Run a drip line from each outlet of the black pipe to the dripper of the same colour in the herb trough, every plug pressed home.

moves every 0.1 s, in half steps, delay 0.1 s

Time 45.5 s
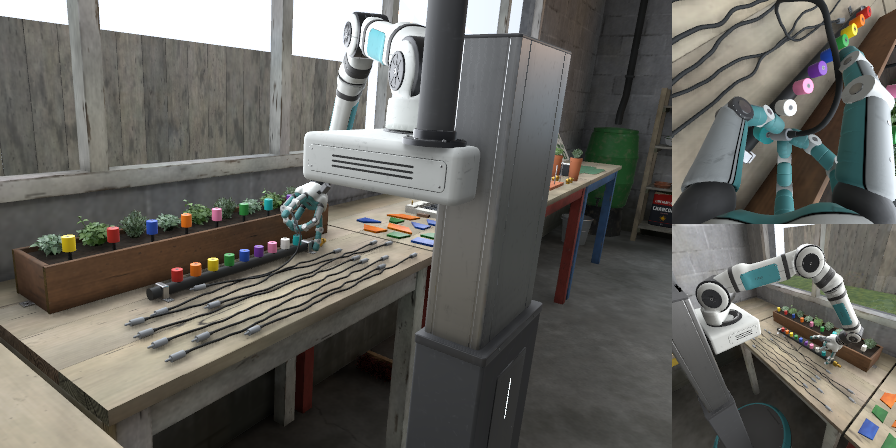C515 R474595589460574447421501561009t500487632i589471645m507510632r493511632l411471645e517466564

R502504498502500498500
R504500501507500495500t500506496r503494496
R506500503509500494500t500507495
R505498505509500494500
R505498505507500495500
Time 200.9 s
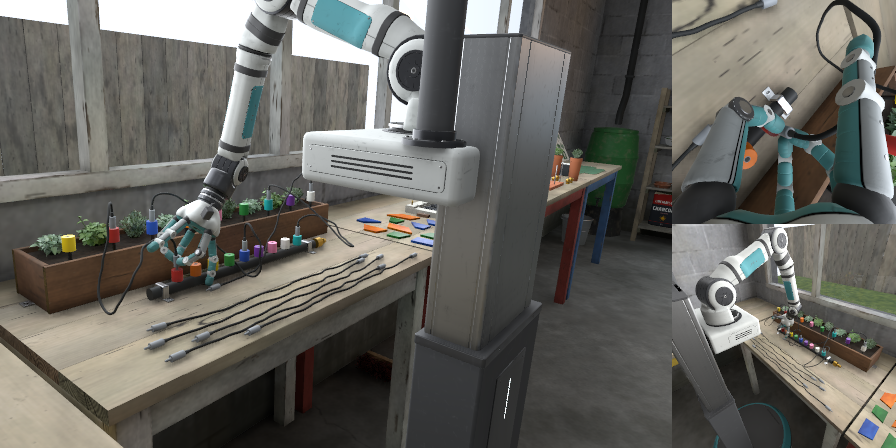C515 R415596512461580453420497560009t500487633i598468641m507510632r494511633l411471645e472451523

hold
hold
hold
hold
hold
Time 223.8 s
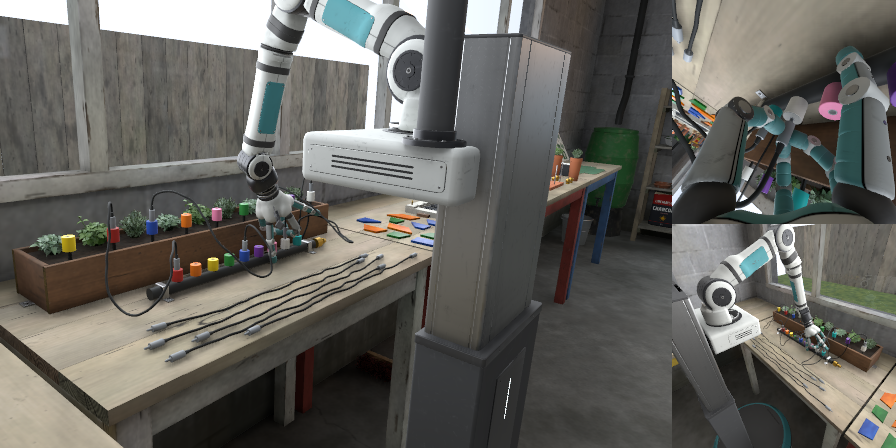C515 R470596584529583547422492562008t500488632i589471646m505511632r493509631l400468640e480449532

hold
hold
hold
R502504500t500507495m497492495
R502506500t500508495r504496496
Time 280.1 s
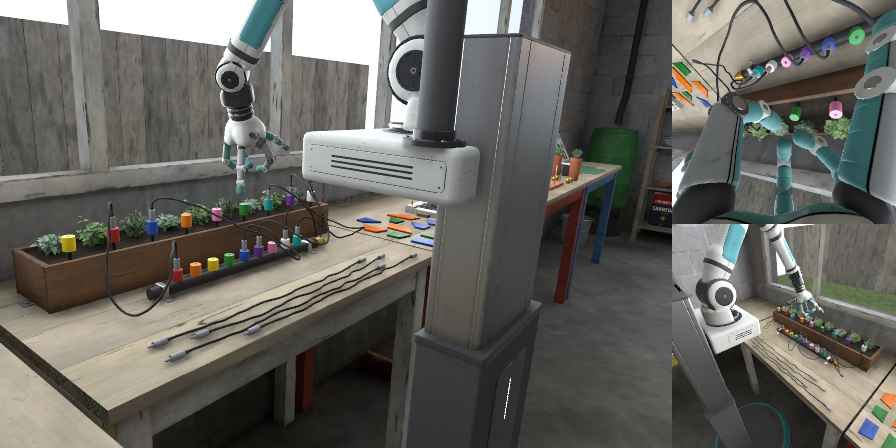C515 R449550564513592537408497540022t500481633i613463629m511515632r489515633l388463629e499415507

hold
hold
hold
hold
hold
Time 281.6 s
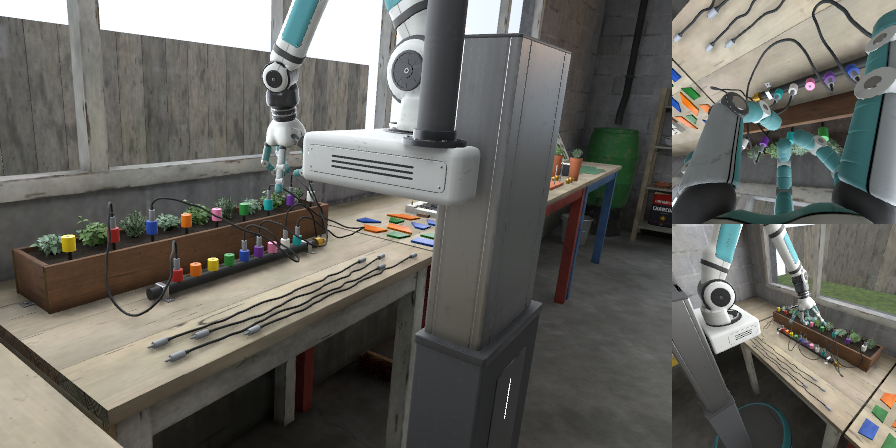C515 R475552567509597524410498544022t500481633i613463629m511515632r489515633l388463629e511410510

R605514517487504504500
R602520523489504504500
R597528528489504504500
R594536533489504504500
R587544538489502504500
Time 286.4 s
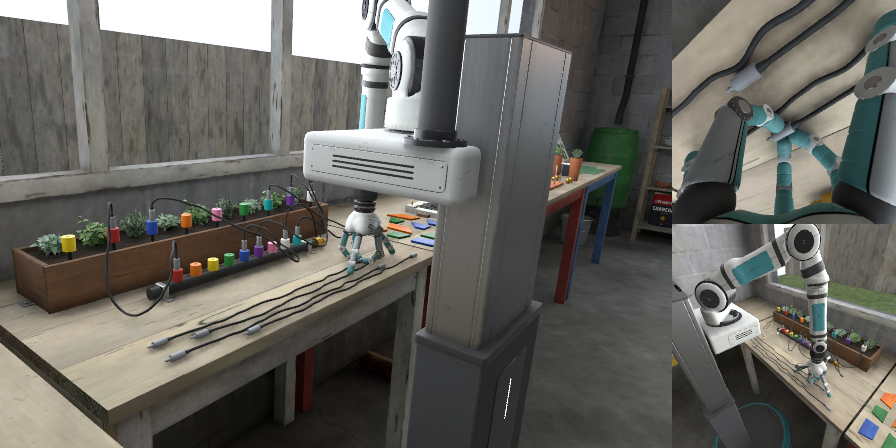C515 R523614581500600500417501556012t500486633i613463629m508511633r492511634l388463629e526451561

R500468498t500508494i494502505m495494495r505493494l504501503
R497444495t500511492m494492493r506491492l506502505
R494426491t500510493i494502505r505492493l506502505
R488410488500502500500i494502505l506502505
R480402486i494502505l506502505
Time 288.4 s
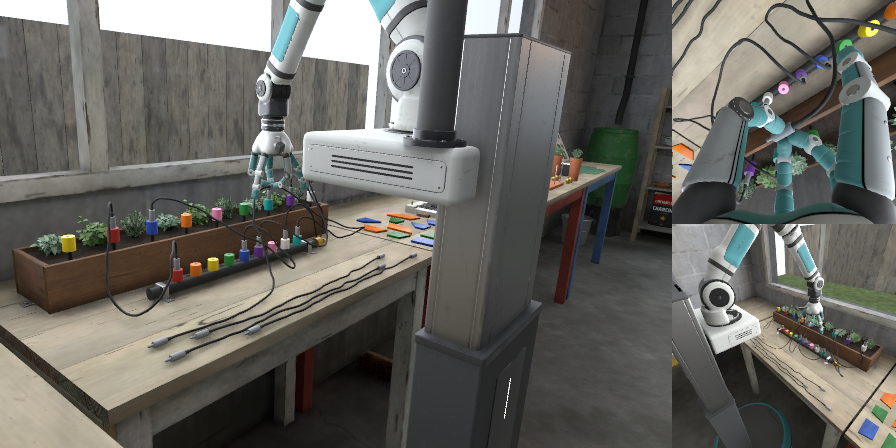C515 R458563571501600500420501560009t500487632i590471645m507511632r493510633l411471645e504420523

R401518508500502502500
R408526514
R420532516
R442538516
R463540512
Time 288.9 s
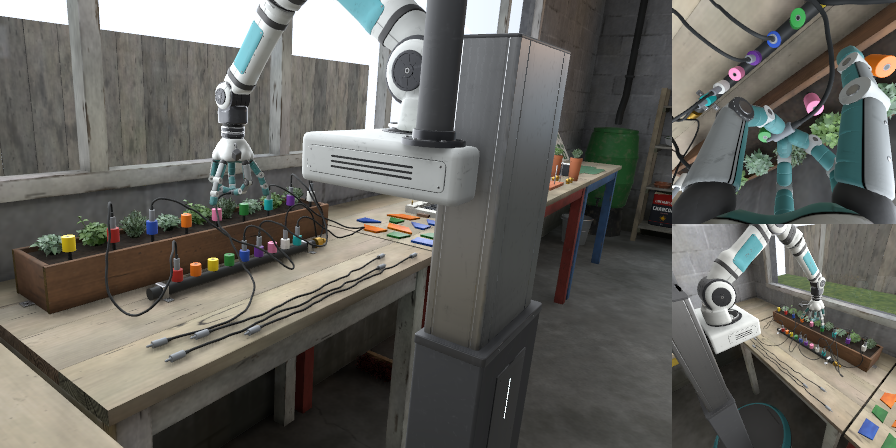C515 R433569574501600500421501561009t500487632i590471645m507511632r493511633l411471645e489433527

R482536507
R496530501
R502516500
hold
R502498500
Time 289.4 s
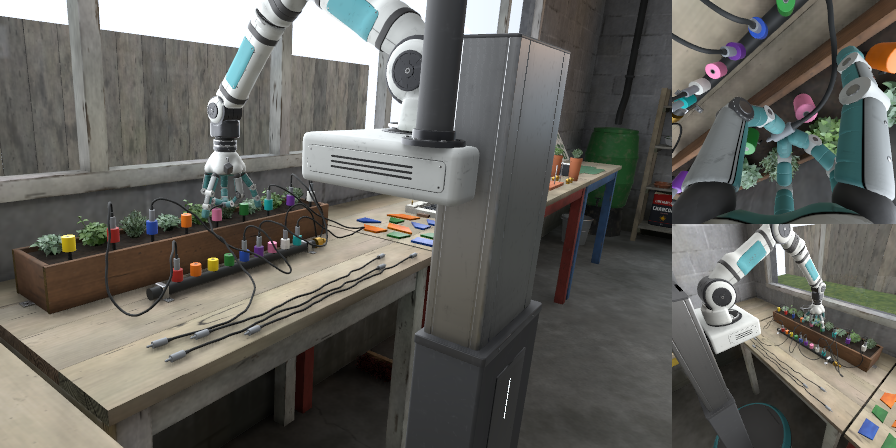C515 R429577575500600500421500561009t500487632i590471645m507511632r493511633l411471645e484441530

hold
hold
hold
R504498501
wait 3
R504506501t500508494m496493495r505493494
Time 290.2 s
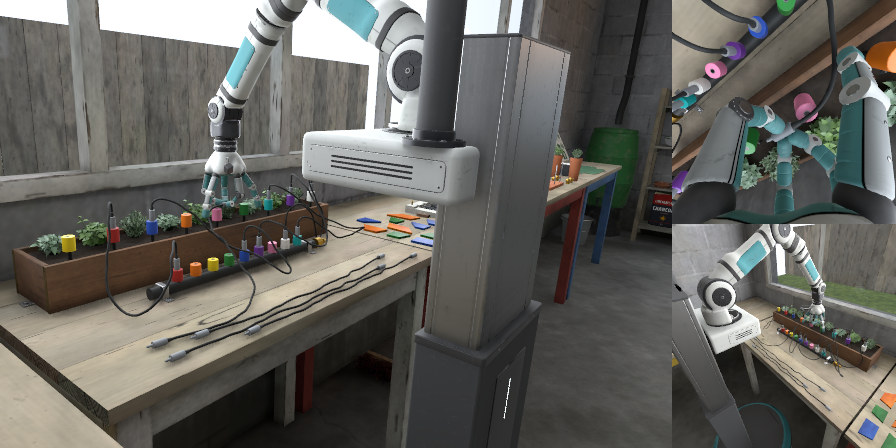C515 R429577576500600500421500561009t500487632i590471645m507511632r493511633l411471645e484441530

R504514499r504493495
R504518499t500507495m496494496
R503518496
R501518494r504493495
R499514494
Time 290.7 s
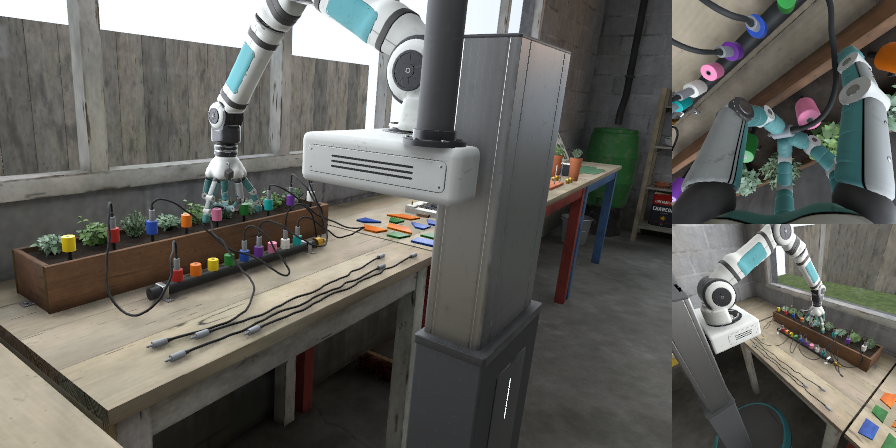C515 R430581575500600500421500561009t500487632i590471645m506511632r493511634l411471645e483443531

R499510496m498494496r503493495
R499504496
R500486498
R506462499500502502500t500506496
R519440497495506507500
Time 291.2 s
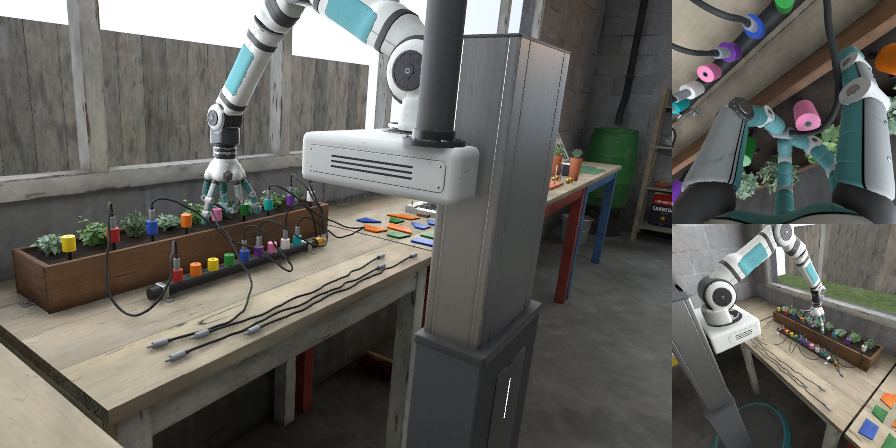C515 R429581575500600500421500561010t500488632i590471645m506511633r493511634l411471645e482444531

R537432497487508514500
R566450494482512519500
R591478490480514521500
R601494490480514521500
R597504489480514521500
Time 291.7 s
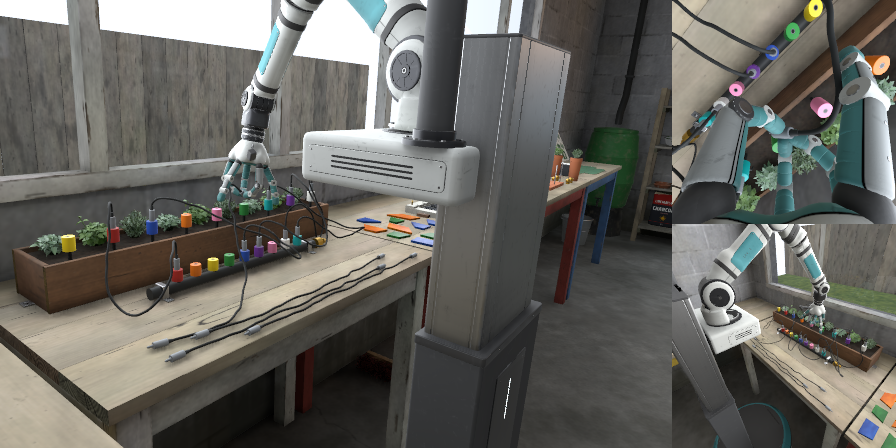C515 R444570573485598487427497569010t500488632i590471645m506511633r493511634l411471645e495431531

R579528490480514521500
R556556494480514521500
R531568498480514521500
R512568500480514521500
R504558499482514521500
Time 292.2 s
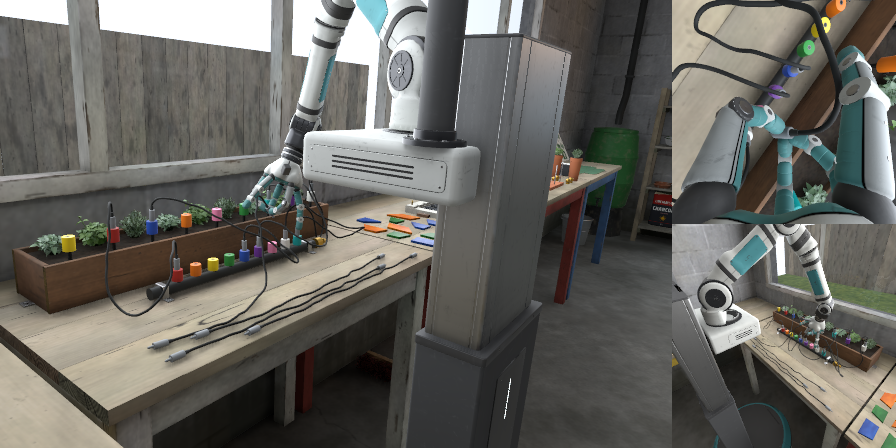C515 R459581571464589473438498578010t500488632i590471645m506511633r493511634l411471645e506434542

R504548499482512521500
R504534501485512518500
R502526500489510514500
R500512498494506509500
hold
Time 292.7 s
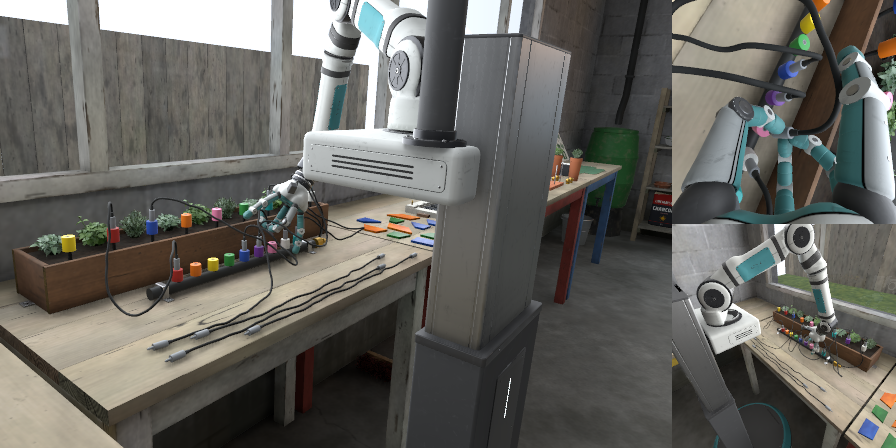C515 R459591571447578467446500584010t500488632i590471645m506511633r493511634l411471645e508449554

hold
hold
R502500498
hold
R501502496
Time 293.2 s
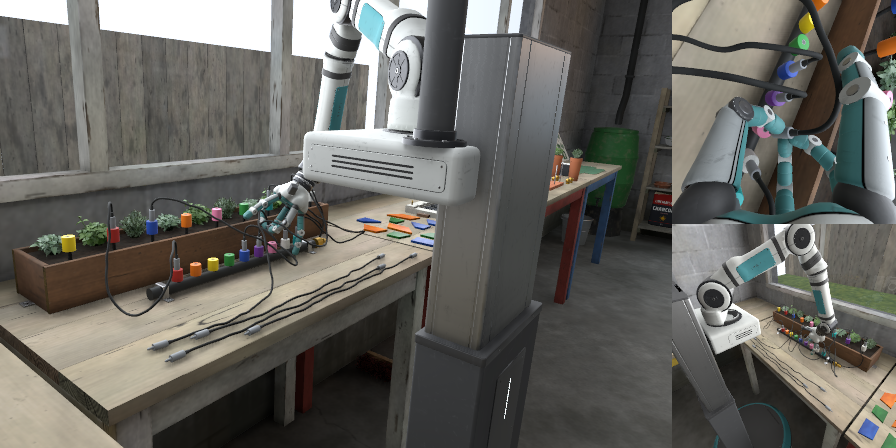C515 R459592571447578467447500585010t500488632i590471645m506511633r493511634l411471645e509449554

hold
hold
hold
hold
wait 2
R502506498499498508500
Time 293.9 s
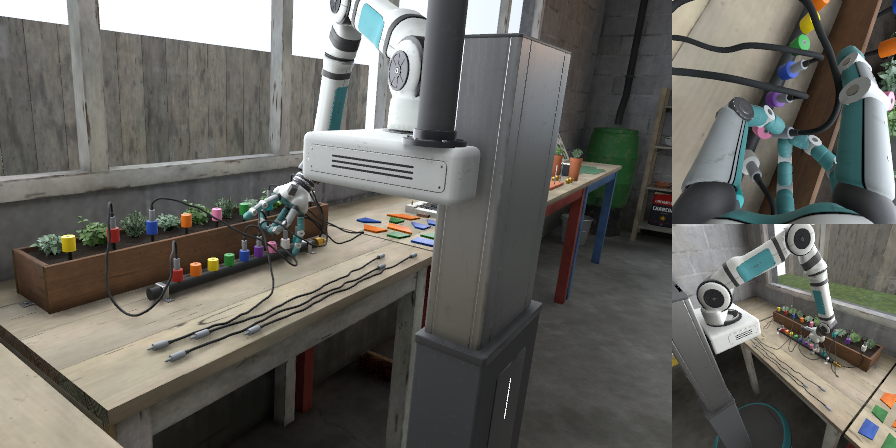C515 R458592571447578467447500585010t500488632i590471645m506511633r493511634l411471645e509450555

R504514499498498512500
R504516501498500510500
R500512500
R500508498
R501508496500500498500
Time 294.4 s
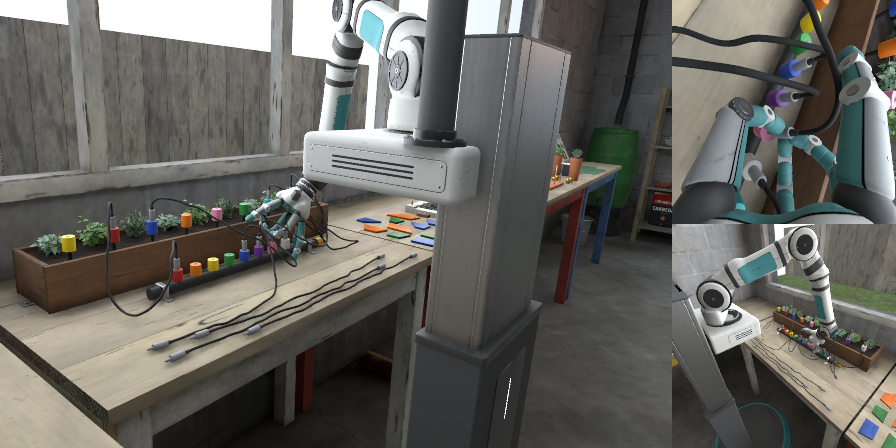C515 R459595571442574465446498584010t500488632i590471645m506511633r493511634l411471645e510454557

R502504498503500496500
R504502501505500493500
R506500501506500491500
R508500503506500489500
R508500503506500489500
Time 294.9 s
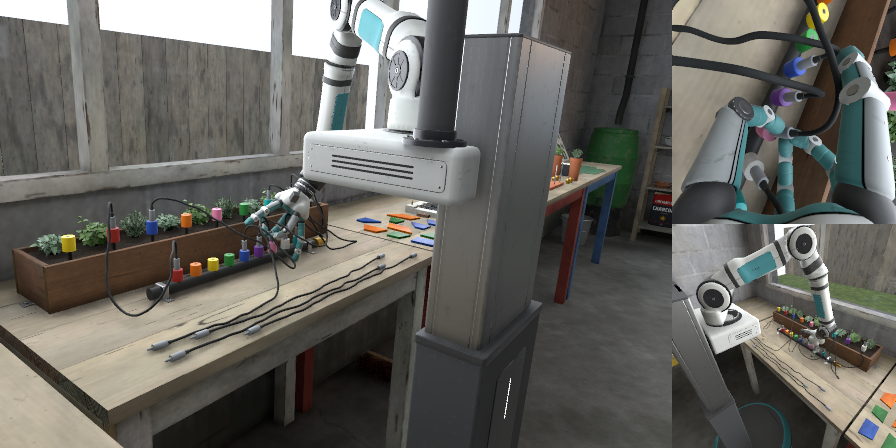C515 R459596571446578467446498584010t500487632i590471645m507511632r494512634l411471645e509453556

R508500503506500491500
R506500503505500495500
R504500501503500496500
hold
hold
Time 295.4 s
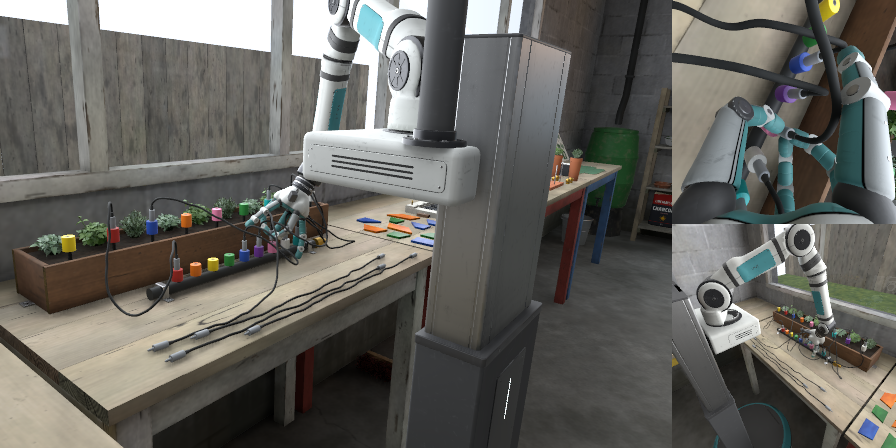C515 R460596572451582471446498584010t500487633i590471645m507511632r494511634l411471645e508450554

hold
Rt500509494m496493495r503492493l499500500
R504502501t500511493m494492494r505490492
R504504501t500511492m494492493
R502506500
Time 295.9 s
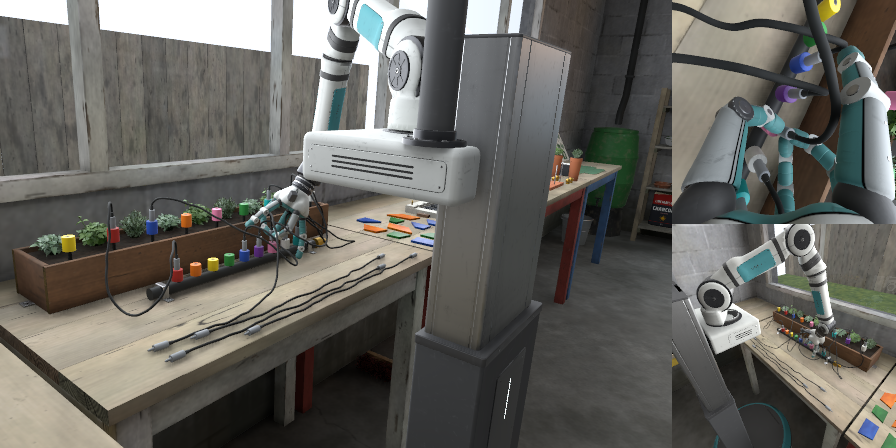C515 R460596572451582471446498584010t500487633i590471645m507510632r495512634l410471645e508450554

R502508500l501500500
R502510500
R500510498
R500510498
R500512498
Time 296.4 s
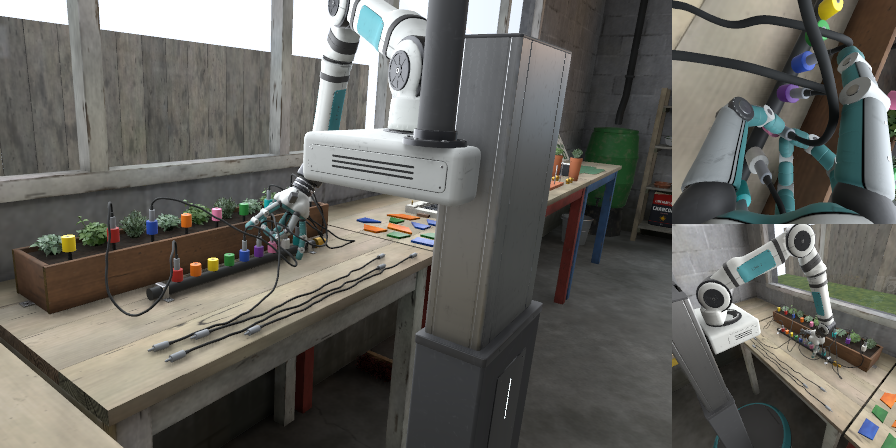C515 R460597572451582471446498584009t500487633i590471645m507510632r495512633l411471645e507451555

R500514498
Rt500511492m494492494r504489492
Rt500512491m493491493
Rr504488492
Rt500513490m492491492r504488491
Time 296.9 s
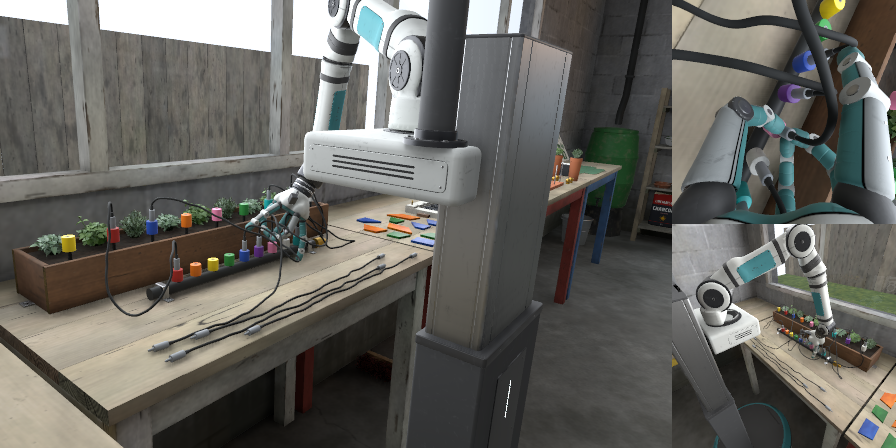C515 R460597572451582471446498584009t500487632i590471645m508510631r496512632l411471645e507452555

hold
hold
R500504498508492489500t500507496m496495497r502493496
R500498498516486479500t500500501m500499500r500499500
R499494496521482475500t500499500m500501500r499500500
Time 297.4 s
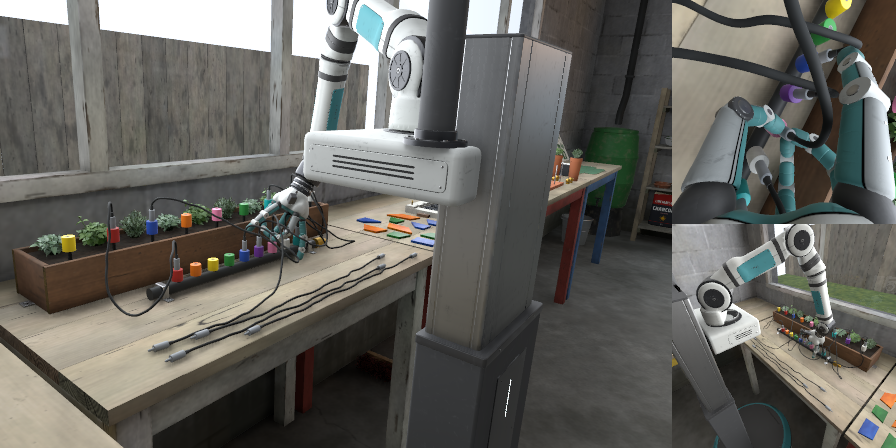C515 R461597572457586472443497582009t500487632i590471645m508510631r496512633l411471645e506451554

R499490496523482476500r500501500
R500488498523482476500t500499499m501500499r500502499
R500484498521482475500t500499499m501501499
R500484498521482475500t500498499
R500484498521482473500r500501500
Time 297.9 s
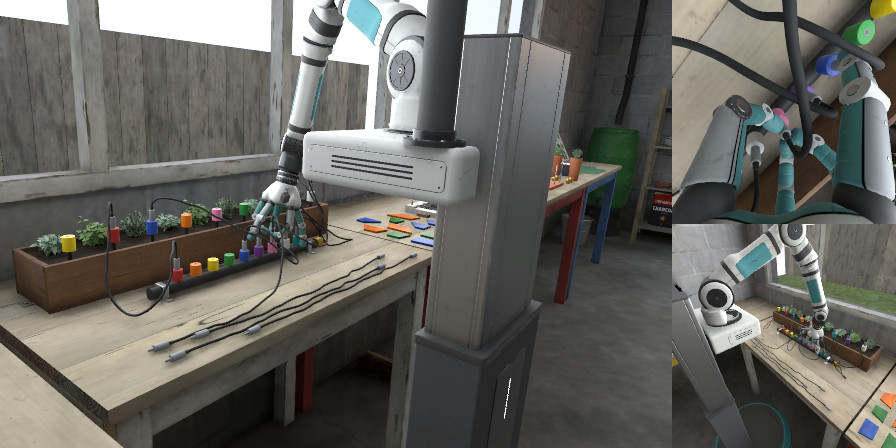C515 R461595572481597485430497571013t500485632i590471645m510511631r495513632l411471645e499443545

R500484498523482474500t500499500i507498496r498501500l493498497
R500486498520482477500i513495492m500501501r497500500l485495491
R500492500513488486500i513495492r497500500l484495491
R502496500i514495490l486495490
Ri516494487l489497491
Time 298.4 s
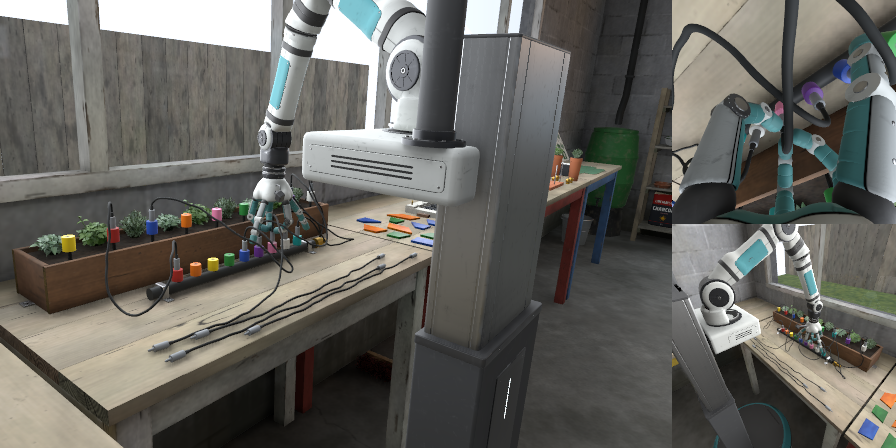C515 R461593572500600499420500560016t500484632i601468639m510512632r492513632l397466637e493439537

Ri516494486r499500500l495498495
Ri513495487l497499497
Ri509497491
hold
Ri503498496
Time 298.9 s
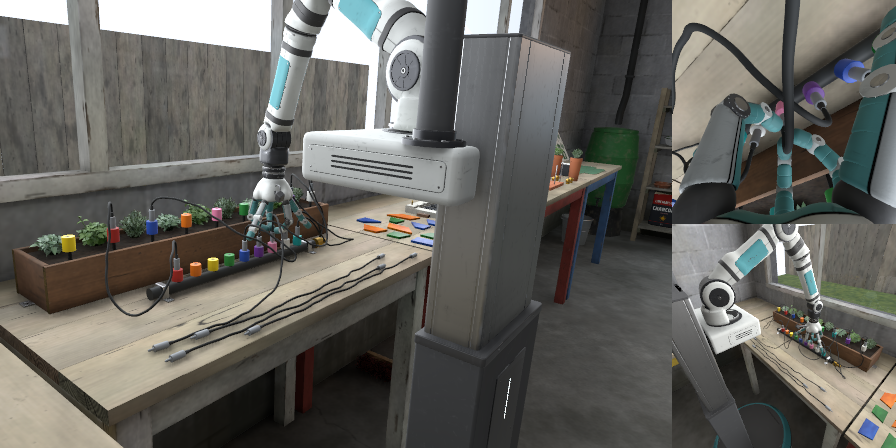C515 R461593572500600500420500561016t500484632i617462625m510512632r491513632l394465636e493439537

Ri502499498
Ri501499499
Ri500499500l495499496
Ri499500501
Ri498500502
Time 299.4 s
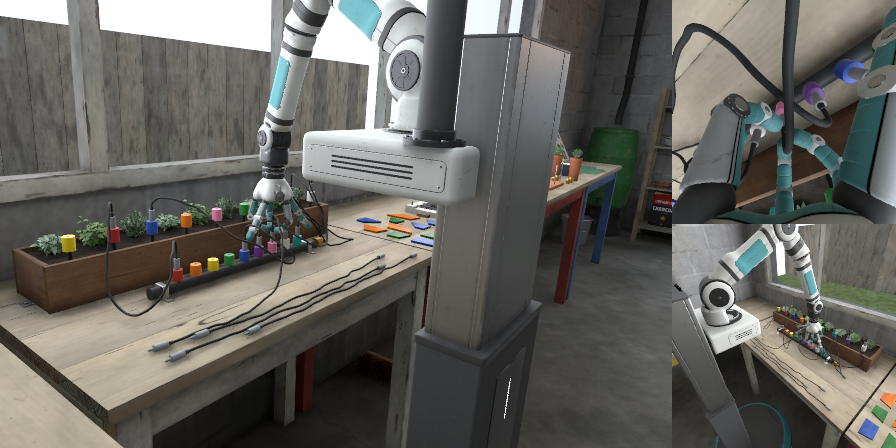C515 R461593572500600500420500561016t500484632i617462625m510512632r491513632l393465635e493439537

Ri498500502l496499496
Rl496499496
Ri498500501l497499497
Ri499500501
hold
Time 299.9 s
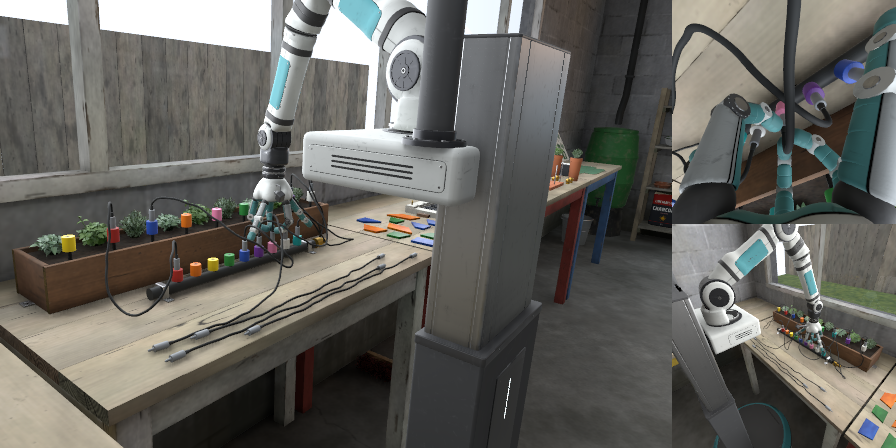C515 R461593572500600499420500560016t500484632i613463629m510512632r491513632l390465632e493439537

Ri501500500l496498496
hold
Ri500501500l497499497
Rl499500499
hold
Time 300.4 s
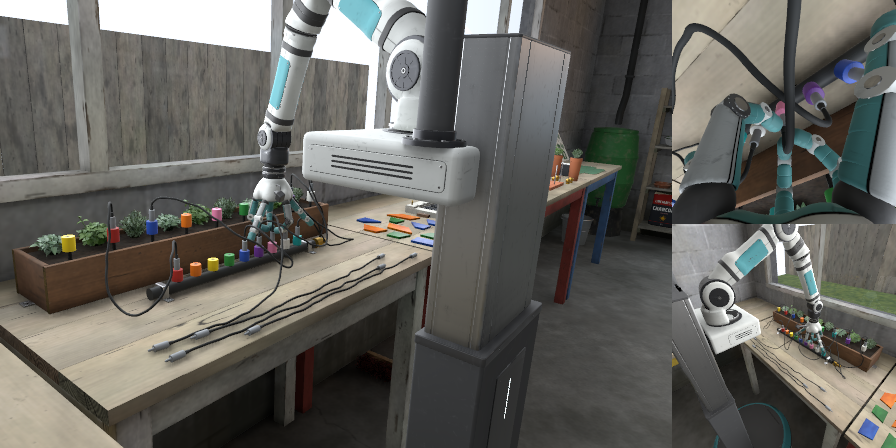C515 R461592572500600499420500560016t500484632i612464630m510512632r491513632l388463630e493439537

hold
Rt500501500m499500500r500498500
Rt500504500m497497500r502496500
R502500498
Rt500504500r503496500
Rt500504500m497496500r503496500
Rt500502500r503496500
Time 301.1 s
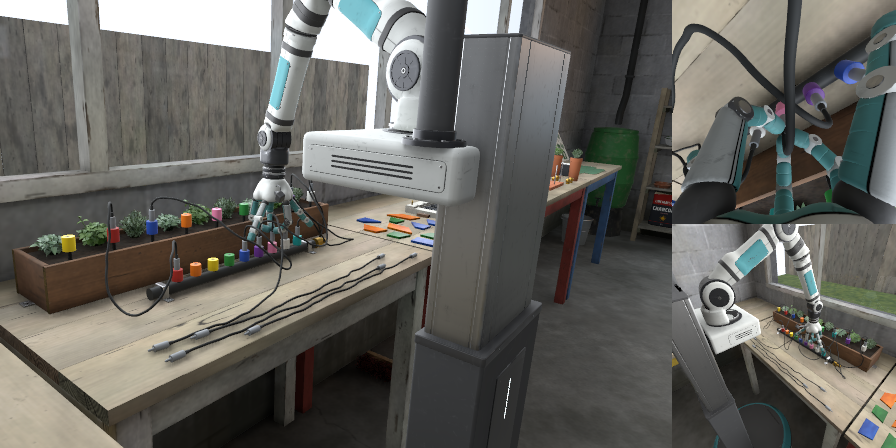C515 R461593572500600499420500560008t500488632i612464630m507510632r493509633l389464631e493439537

Rt500499500m499500500r503496500
Rt500504497i500500501m497497497r503496497l499499499
Rt500512491i495501504m493492492r507491491l501500501
Rt500514490i494502505m492491491r507491490l505502504
Rt500514489i492503507m492490490r508490489l508503507
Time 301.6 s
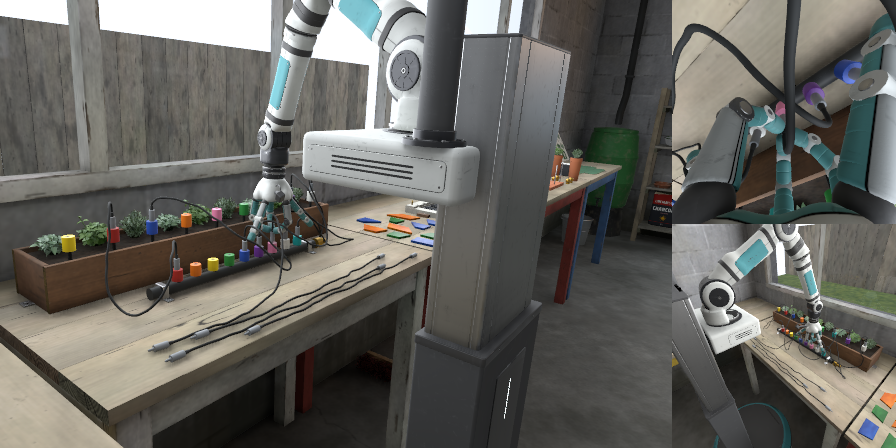C515 R461593572500600499420500560006t500488633i610464632m507509633r494508634l389464631e493439537

Rt500516487i495502504m491488488r509488487
Rt500517486i497501502m490487487r510487486l506502505
R502502500t500518485m490486486r510486485l505501504
Rt500519482m489485484r511485483
R502508498i502499499m488484483r512484482
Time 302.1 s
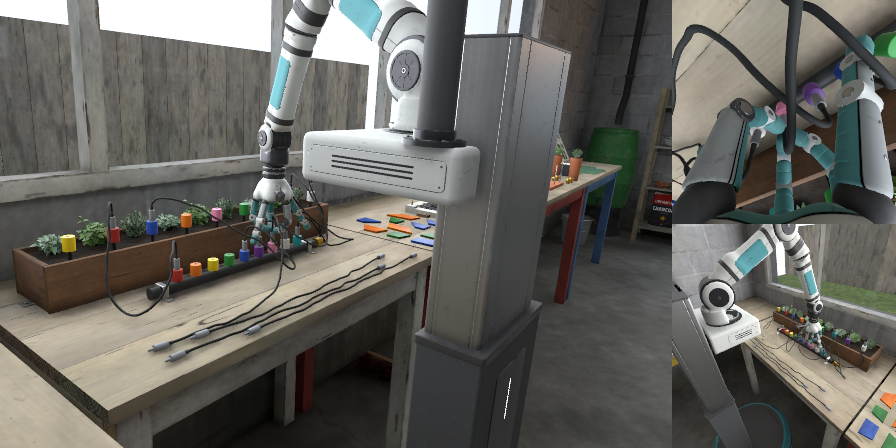C515 R461593572500600499420500560006t500488633i598468641m507509633r494508634l398467639e493439537

R502514498l501501501
R505520497t500520482
R505524497
R505522497
Ri499500500
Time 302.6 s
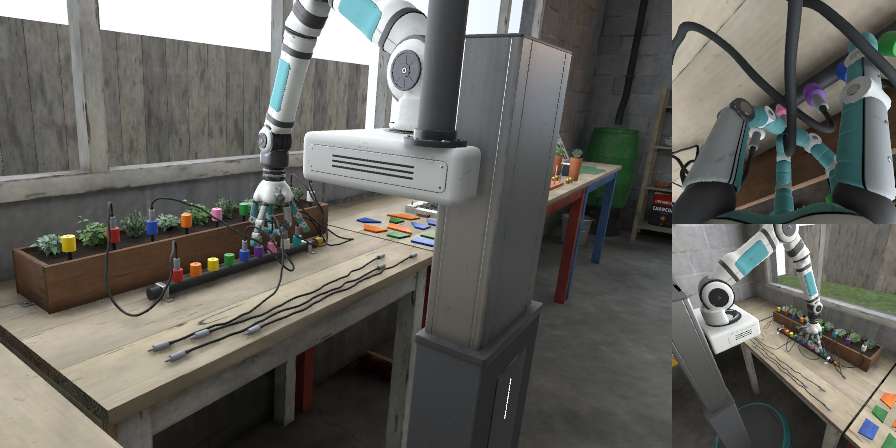C515 R461594572499600500420500560007t500488633i600467640m508509633r493508633l400468640e492441538

hold
Ri498501501
Ri496502503
Ri495502503
hold
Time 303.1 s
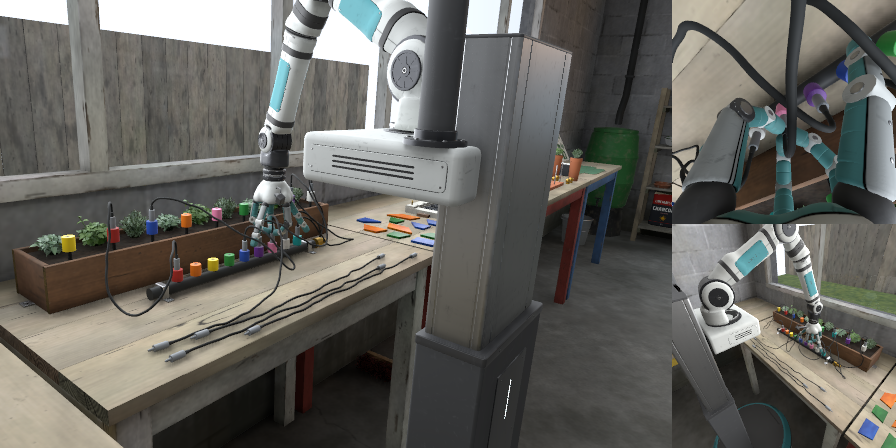C515 R461594572499600500420500560007t500488633i597469642m508509633r493508633l400468640e492441538

Ri499500500
Ri499500500
Ri498501501
hold
Ri497501501
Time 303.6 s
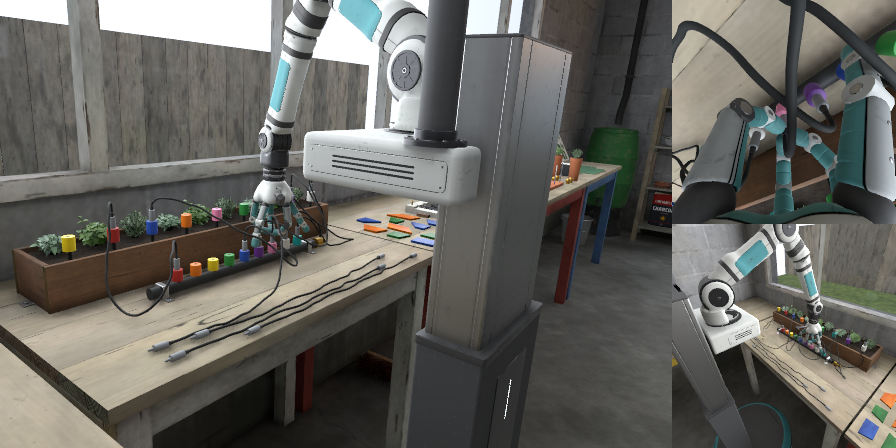C515 R461594572499600500420500560007t500488633i593470644m508509633r493508633l400468640e492441538

hold
hold
R503508496t500519483m488486484r511485484
R500502498t500511490i508497496m493492491r507492491l496498497
R500500498t500499497i513496492m500501497r499502497l492497494
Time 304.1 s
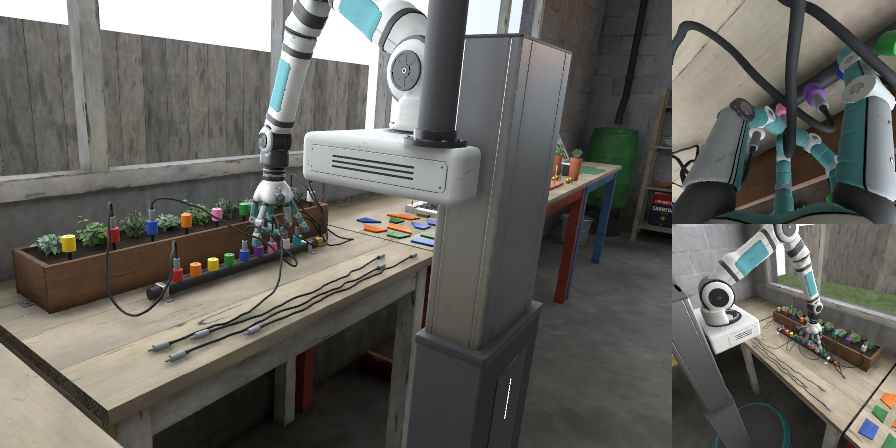C515 R461594572500600499420500560007t500488633i590471644m508509633r493508633l400468640e492441538

R502498500t500493499i517494489m503506499r496507499
R503488505504500499500t500492500m503507500r495508500
R506474509507500495500i511496491l496499497
R508460512514500488500t500498501i510497491m502503501r498503501l496499497
R510446514521500484500i510497491l496499497
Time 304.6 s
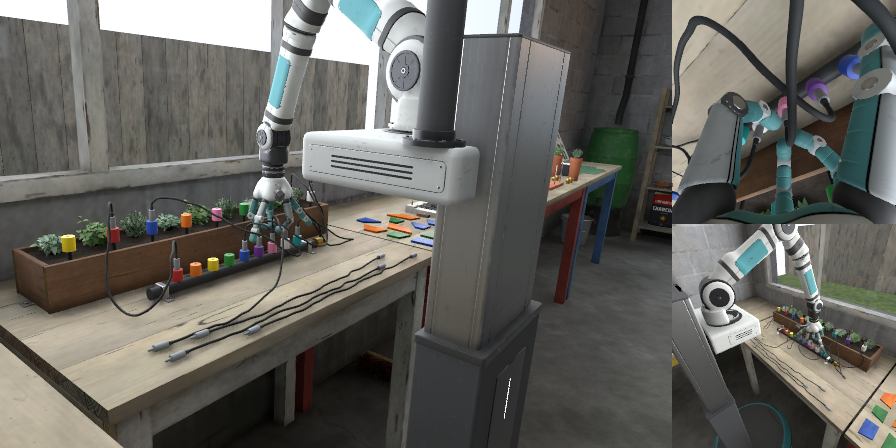C515 R462591574503600503420500560022t500481632i608465633m510515633r489515632l393465634e493439537

R510430512526500480500l496499496
R513418506526500480500i505498495l496499496
R513410498526500480500
R514406488526500480500i501499499l498499498
R514406480521500484500i500499500l499499499
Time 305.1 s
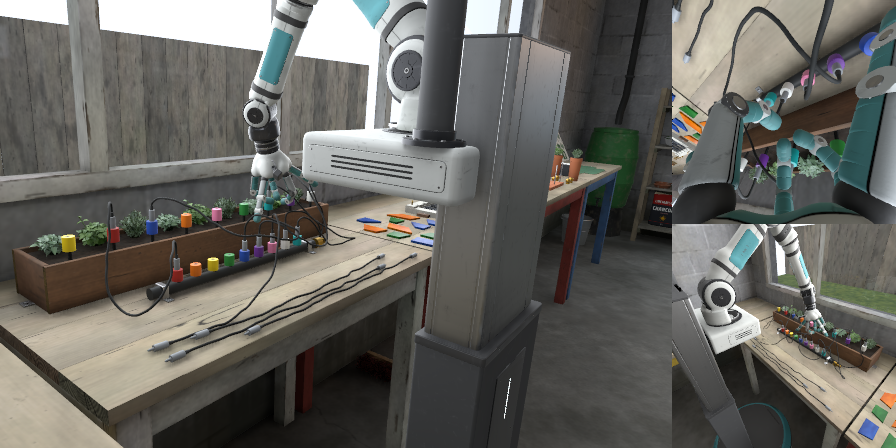C515 R465570576519595526420500560022t500481633i616462626m511515633r489515633l388464630e494427525

R513410474514500488500i500499500
R511424474
R510442479i497501503
R508468491
R504490499i498501502
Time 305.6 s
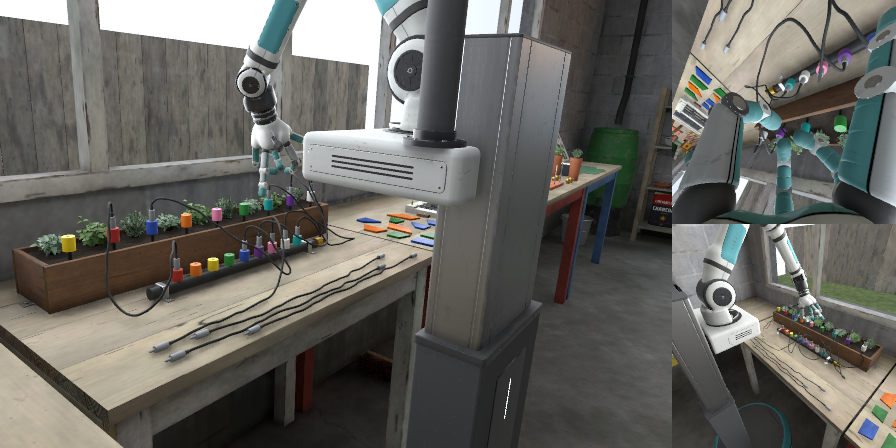C515 R468550570525590535420499560022t500481633i614462628m511515633r489515633l387463629e502415511

R504500501500502498500
hold
R502500498500500500500
hold
hold
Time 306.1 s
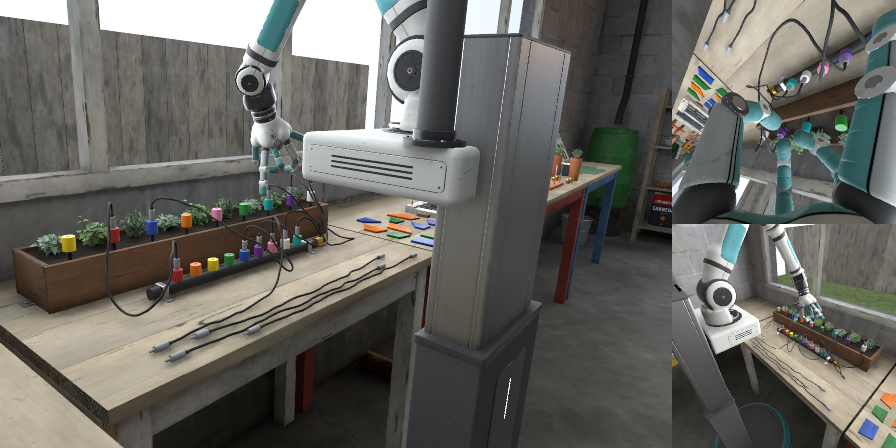C515 R468550570526590535420500560022t500481633i613463629m511515633r489515633l387463629e503414510

hold
hold
hold
hold
hold
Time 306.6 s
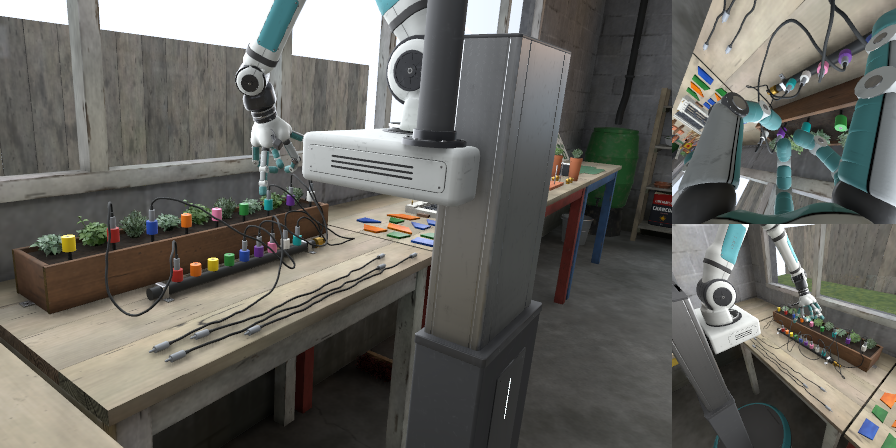C515 R468550570526590535420500560022t500481633i613463629m511515633r489515633l387463629e503414510

R502500480495502505500
R500500457490504508500
R498502431490506510500
R496504412490506510500
R494504397488506510500
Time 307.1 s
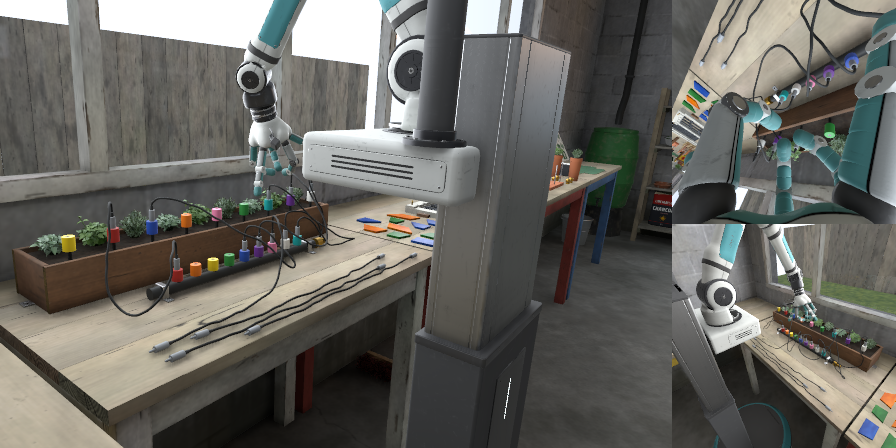C515 R467551559522593528422499563022t500481633i613463629m511515633r489515633l387463629e504412507

R493504393488506510500
R493506391488506510500
R493508391488506510500
R491510391488506510500
R487514392488506510500
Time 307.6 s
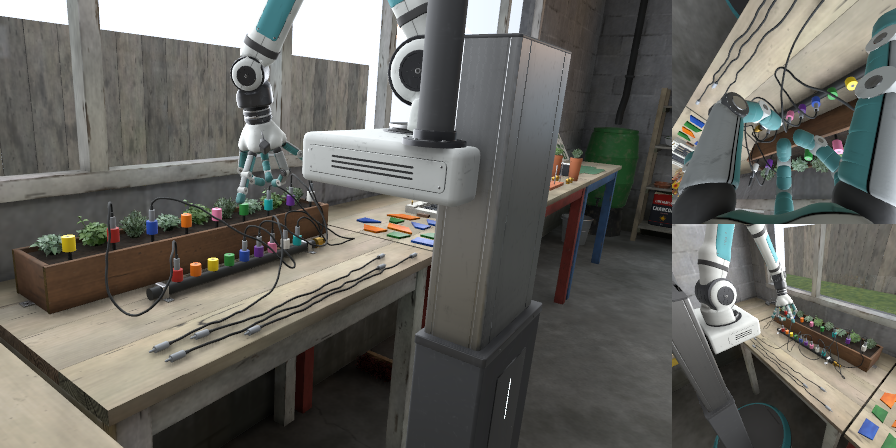C515 R464553530515597518426499567022t500481633i613463629m511515633r489515633l387463629e508408497

R479520394488506510500
R474526400486506512500
R467532403486506512500
R460536405488506510500
R458540407488506510500
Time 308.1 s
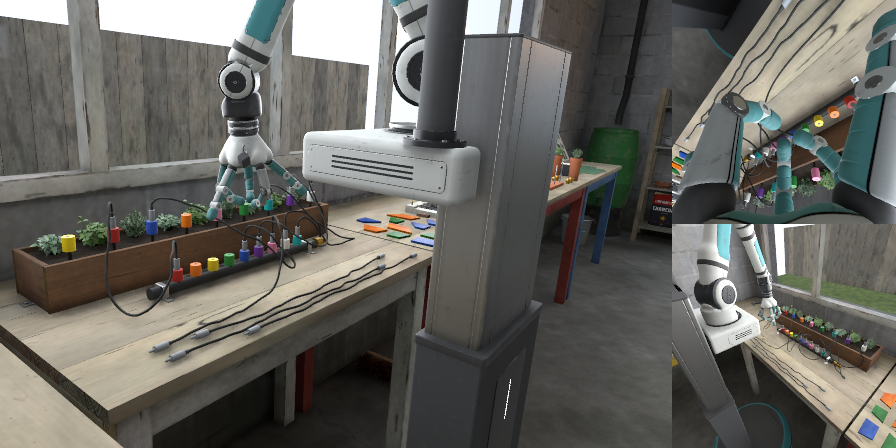C515 R457560502507599508430499571022t500481633i613463629m511515633r489515633l387463629e504409489

R456542409488506512500
R455542411490504510500
R455540411493502507500
R456542409
R454544408
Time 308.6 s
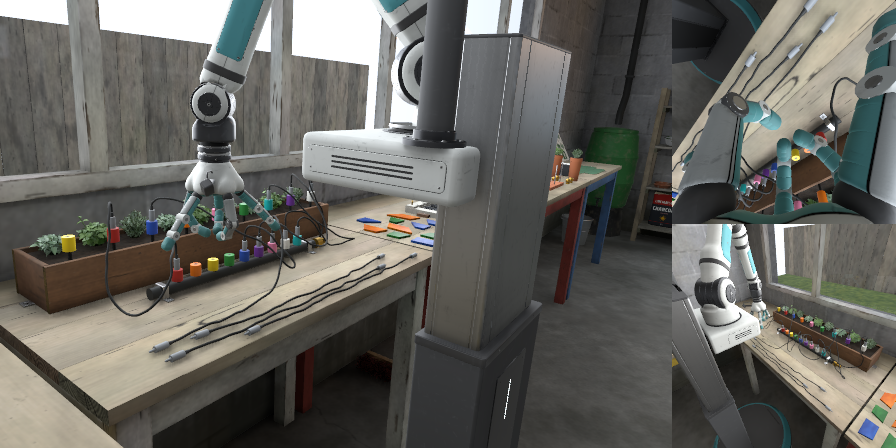C515 R445571478500600501433500574022t500481633i613463629m511515633r489515633l387463629e491416481

R455550411
R458558419
R465568433
R471572446
R480568464
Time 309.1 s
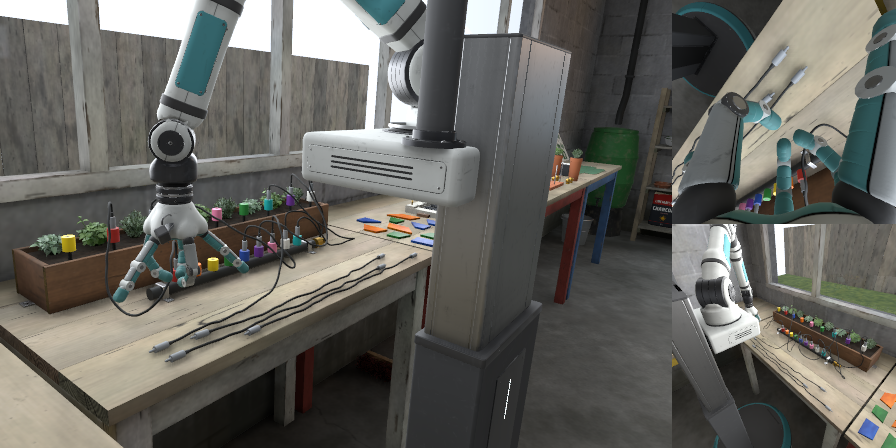C515 R433587457500600501433500574022t500481633i613463629m511515633r489515633l387463629e476430467

R486560477
R492546486
R496532491
R499516496
hold
